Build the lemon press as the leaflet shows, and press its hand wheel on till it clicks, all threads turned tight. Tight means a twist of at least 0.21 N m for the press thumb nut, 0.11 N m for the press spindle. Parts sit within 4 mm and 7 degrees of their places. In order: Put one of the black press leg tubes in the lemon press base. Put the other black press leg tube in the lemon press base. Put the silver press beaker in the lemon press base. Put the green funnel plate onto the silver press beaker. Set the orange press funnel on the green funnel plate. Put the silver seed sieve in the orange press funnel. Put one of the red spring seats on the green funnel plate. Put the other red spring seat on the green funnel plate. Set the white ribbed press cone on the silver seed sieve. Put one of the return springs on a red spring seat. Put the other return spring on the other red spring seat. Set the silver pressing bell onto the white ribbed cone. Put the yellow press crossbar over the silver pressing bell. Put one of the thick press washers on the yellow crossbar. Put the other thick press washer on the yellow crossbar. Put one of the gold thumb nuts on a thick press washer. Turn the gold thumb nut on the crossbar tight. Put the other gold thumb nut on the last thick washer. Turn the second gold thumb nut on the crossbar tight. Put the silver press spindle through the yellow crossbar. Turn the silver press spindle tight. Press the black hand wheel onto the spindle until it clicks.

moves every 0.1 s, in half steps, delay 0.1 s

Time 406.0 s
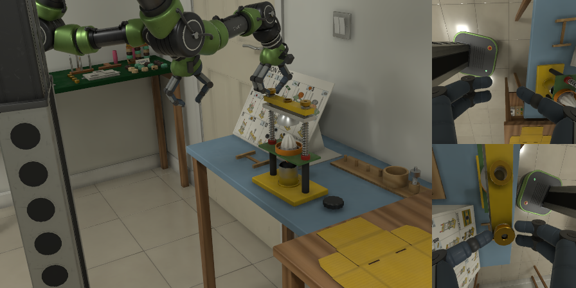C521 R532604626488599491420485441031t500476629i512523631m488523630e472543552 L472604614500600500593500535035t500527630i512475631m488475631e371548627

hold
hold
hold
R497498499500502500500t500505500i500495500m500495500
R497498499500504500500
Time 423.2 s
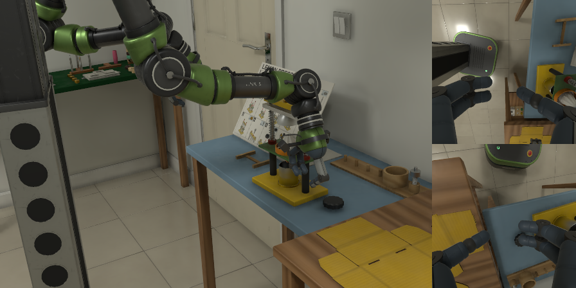C521 R545637543492598517462481590040t500471630i512528630m488528631e465555520 L472604614500600501593500535035t500527630i512475631m488475631e371548627

hold
hold
B502500500
B507501503
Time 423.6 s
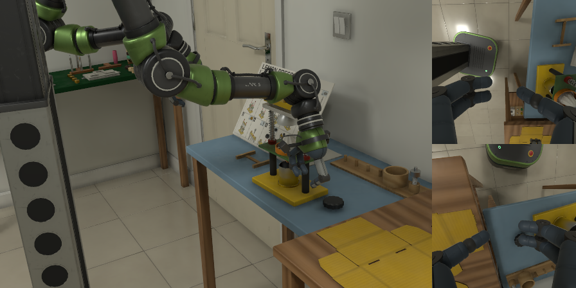C521 R545637543492598517461481590040t500471630i512528630m488528631e465555519 L472604614500600501593500535035t500527630i512475631m488475631e371548627

B516502507
B526503511
B535504514
B542506518
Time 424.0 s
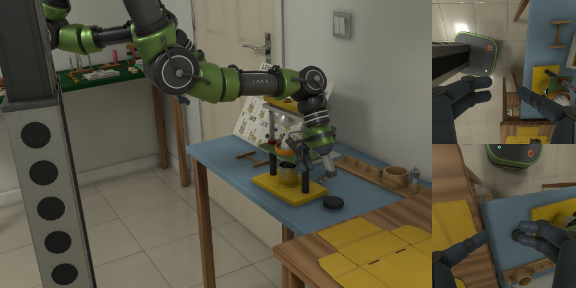C521 R551636549493598517458481589040t500471630i512528630m488528631e471555522 L477604618501600501593499538035t500527630i512475631m488475631e376548629

B548507521
B553507523
B557508524
B560508525
